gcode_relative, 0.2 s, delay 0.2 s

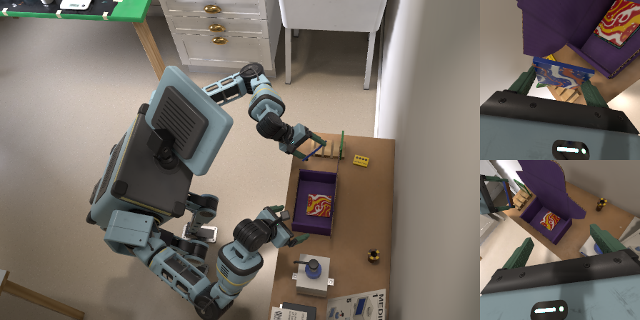R 596 -151 274, 48 52 -71, 74 -67 1, 110. L 625 178 156, 74 -1 -68, -64 -33 -70, 84. Base. Camera 703 -642 1615, -20 45 -87, 97 19 -13

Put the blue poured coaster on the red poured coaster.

T2 G91 G1 X-0.5 Y-27.2 Z-4.6 A12.6 B3.3 C-14.0 S75.9
